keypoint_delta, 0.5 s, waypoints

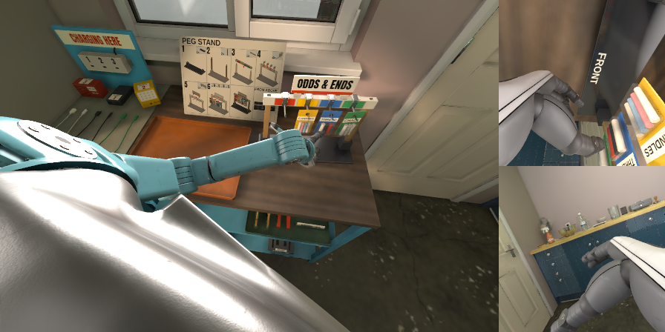R 500 502 -233, 45 34 83, 89 -25 -38, 96, tips 15 -12 123, 21 106 124, 4 106 125. L 225 472 411, 69 12 71, -8 -97 24, 38, tips 15 -10 124, 15 -83 126, 6 -44 74. Base. Head 38 55. Camera 602, 0 82 57, 100 0 0

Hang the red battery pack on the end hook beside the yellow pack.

R500500500 L398503481441586533469564483t499500500i500500500m500500500 B500500500 E499500
